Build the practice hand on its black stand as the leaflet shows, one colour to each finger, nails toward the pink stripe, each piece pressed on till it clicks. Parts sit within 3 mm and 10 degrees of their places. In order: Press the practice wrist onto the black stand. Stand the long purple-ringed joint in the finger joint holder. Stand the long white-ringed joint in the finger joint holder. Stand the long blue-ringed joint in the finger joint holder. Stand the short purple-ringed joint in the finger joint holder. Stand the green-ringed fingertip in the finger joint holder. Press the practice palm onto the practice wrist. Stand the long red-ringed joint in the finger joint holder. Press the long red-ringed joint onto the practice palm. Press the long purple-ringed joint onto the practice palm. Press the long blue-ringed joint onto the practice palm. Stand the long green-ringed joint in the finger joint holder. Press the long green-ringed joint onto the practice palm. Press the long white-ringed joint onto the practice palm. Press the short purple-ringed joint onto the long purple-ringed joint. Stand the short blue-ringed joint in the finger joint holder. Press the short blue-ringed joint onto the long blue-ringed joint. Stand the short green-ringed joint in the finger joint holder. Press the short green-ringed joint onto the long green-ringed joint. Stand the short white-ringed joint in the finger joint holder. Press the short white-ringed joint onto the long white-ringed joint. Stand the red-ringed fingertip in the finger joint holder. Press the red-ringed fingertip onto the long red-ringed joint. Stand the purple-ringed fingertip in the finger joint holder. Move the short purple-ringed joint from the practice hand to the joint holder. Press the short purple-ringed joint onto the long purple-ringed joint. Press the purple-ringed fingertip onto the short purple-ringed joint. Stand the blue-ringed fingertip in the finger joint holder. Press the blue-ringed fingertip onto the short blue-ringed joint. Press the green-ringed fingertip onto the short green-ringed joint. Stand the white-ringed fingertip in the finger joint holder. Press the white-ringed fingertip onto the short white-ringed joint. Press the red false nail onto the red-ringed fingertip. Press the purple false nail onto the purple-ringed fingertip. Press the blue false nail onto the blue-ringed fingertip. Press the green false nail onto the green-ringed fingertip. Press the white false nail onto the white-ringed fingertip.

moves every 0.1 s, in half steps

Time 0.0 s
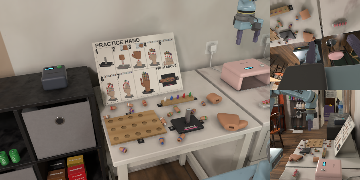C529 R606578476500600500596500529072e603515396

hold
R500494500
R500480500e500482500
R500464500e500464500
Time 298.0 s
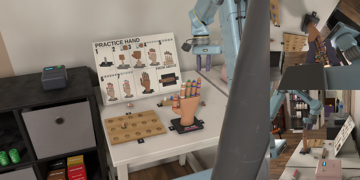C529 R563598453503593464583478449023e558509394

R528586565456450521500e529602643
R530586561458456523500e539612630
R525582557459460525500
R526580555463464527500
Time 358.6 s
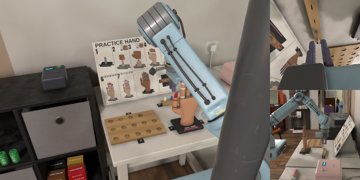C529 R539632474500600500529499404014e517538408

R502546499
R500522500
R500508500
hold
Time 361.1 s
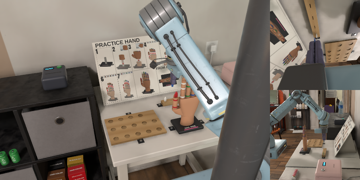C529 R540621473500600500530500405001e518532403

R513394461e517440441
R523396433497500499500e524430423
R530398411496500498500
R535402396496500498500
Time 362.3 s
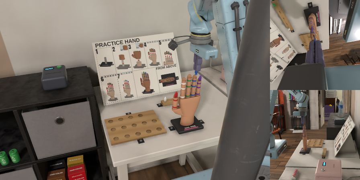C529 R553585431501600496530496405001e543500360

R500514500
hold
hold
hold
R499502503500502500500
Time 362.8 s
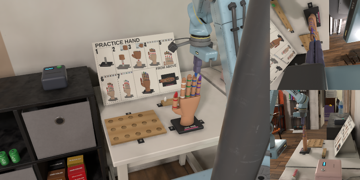C529 R554587431501600496530496405001e542501360

R499506506498502501500
R498510504498502501500
R499510503
R500508500
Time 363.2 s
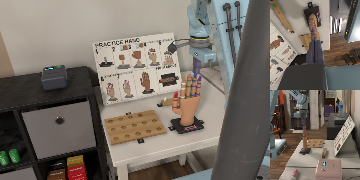C529 R553588432501600496529496404001e540501362

R500506500
R500504500
hold
hold
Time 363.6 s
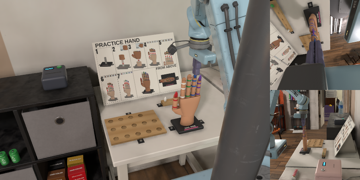C529 R553589432500600496529496404001e539502363

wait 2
R500504500
R500508500
R500512500
R500514500
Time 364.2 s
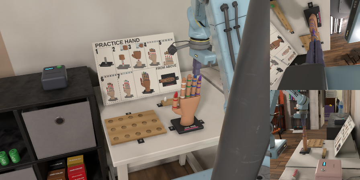C529 R553590432500600496529496404001e539502363

hold
R499508498
R499504498
R499500498
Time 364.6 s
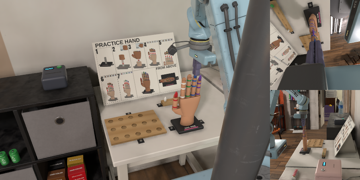C529 R553590432500600496529496404001e539502363

R500498500
hold
hold
hold
R500500500500500500510
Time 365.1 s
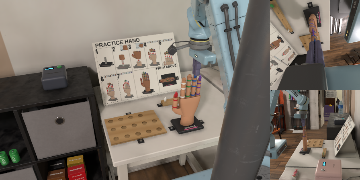C529 R553590432500600496529496404001e539502363

R500500500500500500508
hold
hold
hold
R498500504
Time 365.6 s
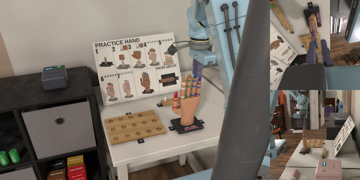C529 R553590432500600496529496404014e539502363

R497498507
R499488506
R501476502
R504464509
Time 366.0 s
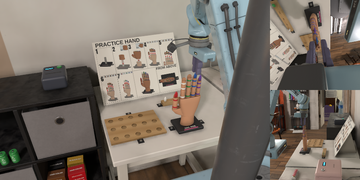C529 R553588433500600495529496404014e540501363

R505460526501500502500
R509480551503500501500e471518540
R515508574e451536575
R516542594502500499500
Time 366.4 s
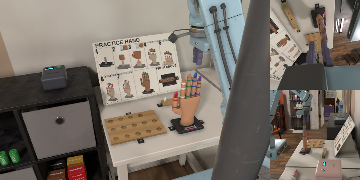C529 R555582441500600497529497404014e535505371

R522568603503500501500
R522588607503500501500
R520598608504500499500
R521602601
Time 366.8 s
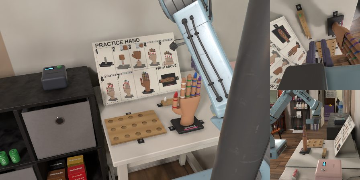C529 R559601466500600498529498404014e530520397

R518606591504498499500
R514606565
R507604536e492566558
R503594515e488554541
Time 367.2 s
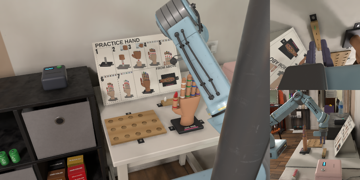C529 R562624481500600499530499405014e530537415

R501580504e491542527
R500554500e495528518
R499530498
R500510500
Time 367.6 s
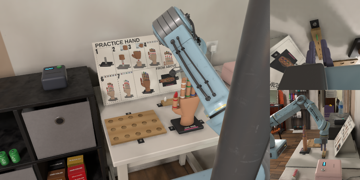C529 R562636481500600500530500404014e528543420

R500504500
hold
hold
R499500498
R499504496501500502500
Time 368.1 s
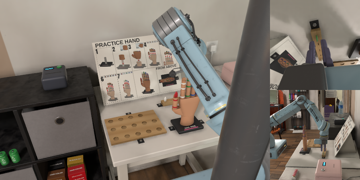C529 R562637481500600500530500404014e528544420

R498512494
R499520496
R501520497
R502514499500502500486
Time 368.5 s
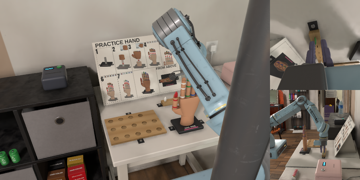C529 R562640480500600500530500404014e528545421

hold
hold
hold
hold
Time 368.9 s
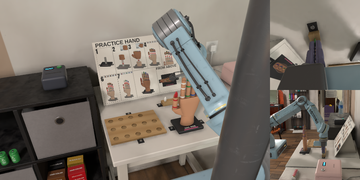C529 R562641480500600500529500404002e528545421

hold
hold
R498494501
R498484501
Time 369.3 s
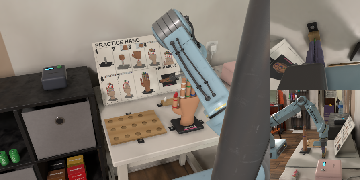C529 R562641480500600500529500404001e528545421

R498460501
R501434502
R502416499
R499404496
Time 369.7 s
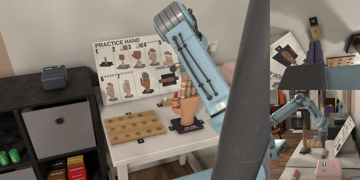C529 R562628480500600500529501404001e529538416

R496398483
R491396468e499444443
R483398442
R474400417497500499500
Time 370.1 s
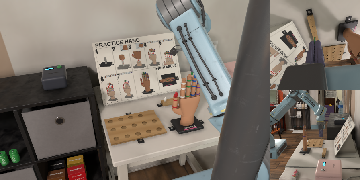C529 R560605473500600501529501404001e530524403

R472400402494500499500
R468408396
R472430399
R473452403497500499500e522450395
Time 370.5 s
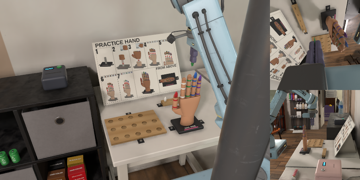C529 R554585451500600499529499404001e533508378

R473472408494500499500
R472488409e555460412
R479498428e566468433
R487502454497500499500e548480459
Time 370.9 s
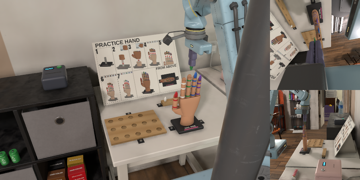C529 R549581433501600497529497404001e543500359

R490508478e518492484
R496514491e496500498
R501518497
R500514500
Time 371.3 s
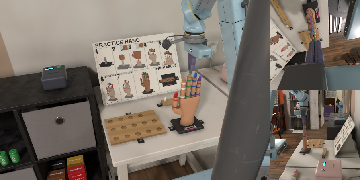C529 R548584430501600496529496404001e545499357

R500508500
hold
hold
R499504503
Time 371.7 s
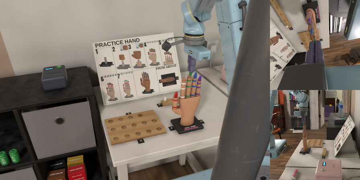C529 R548585430501600496529496404001e544499358

R498506504499502503500
R498510504
R501510502
R498510501
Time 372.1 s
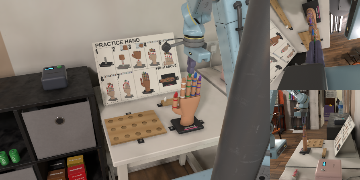C529 R548587430500600496528496404001e542500359

R500506500
hold
R500500500
hold
hold
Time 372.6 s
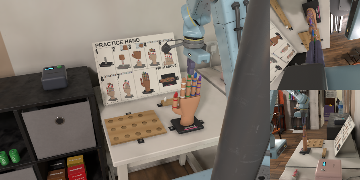C529 R548588430500600496528496404001e542500360

R500502500
R500504500
R500508500
R500510500
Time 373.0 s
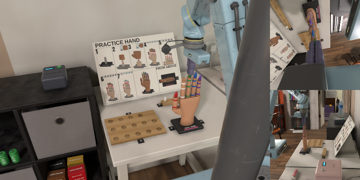C529 R548588430500600496528496404001e542500360

R500512500
hold
hold
R497504499
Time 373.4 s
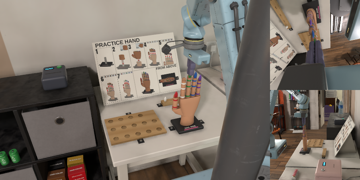C529 R548589431500600496528496404001e541501360

R497500499
R500498500
R500496500
hold
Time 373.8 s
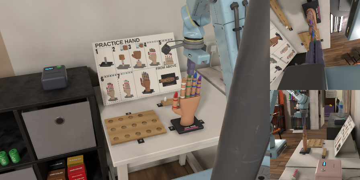C529 R548588430500600496528496404001e542501360

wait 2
R500498500
R500500500500500500510
R500500500500500500508
hold
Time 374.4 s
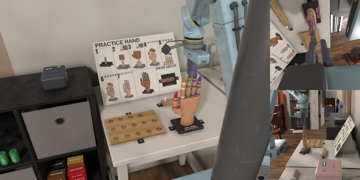C529 R548588431500600496528496404014e541501360

hold
R500502500
R499502503
R499498506
R499488506
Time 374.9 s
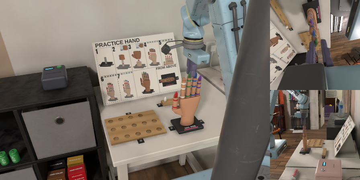C529 R548588431500600496528496404014e541501361

R499476503
R497464509
R489460524
R479482552503498501500
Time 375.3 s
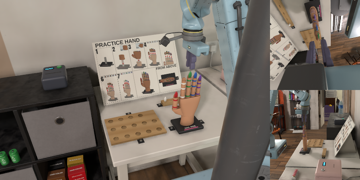C529 R547581434500600496528496404014e542500360

R469512577
R462548596503500501500
R458576604504498499500
R458594604
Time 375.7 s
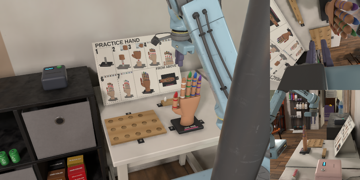C529 R539590453500600498529498404014e527511378

R462602599503498501500e441586603
R469608580
R477608556504500499500
R488604529
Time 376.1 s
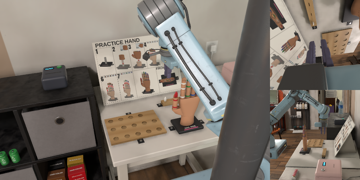C529 R532613470500600499530499405014e517529398

R496604512503500501500
R499594503
R500576500
R499552498
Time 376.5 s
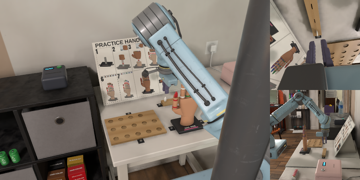C529 R531631472500600500530500405014e513538405

R499526498
hold
R500502500
hold
hold
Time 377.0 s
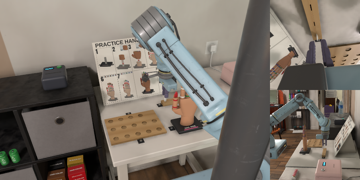C529 R531637472500600500530500405014e513540406

R502500499
R504504495
R504512495
R504520495
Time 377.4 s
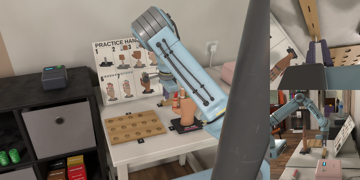C529 R532638471500600500530500405014e513540406

R502520499
R500514500500500500486
R500506500
Re494504499
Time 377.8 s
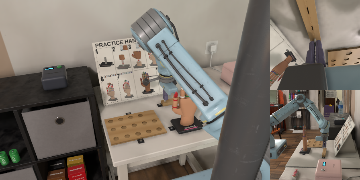C529 R532641471500600500530500405002e512542408

hold
hold
hold
hold
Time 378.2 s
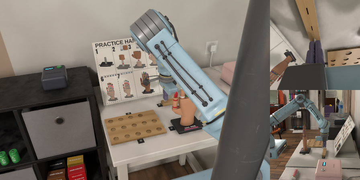C529 R532641470500600500530500405001e512542407

R499494503
R499482503
R498456501
R498432501
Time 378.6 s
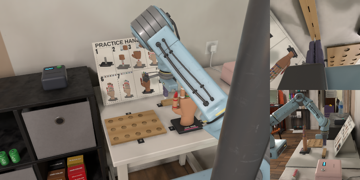C529 R532634471500600500530500405001e513539406

R502412499
R501400494
R506396480
R510396460
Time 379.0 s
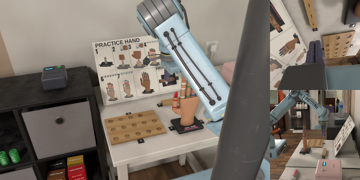C529 R533612468500600500530501405001e517528397

R517396431497500499500e527430420
R525396407494500499500
R528402393
R528416393494500499500
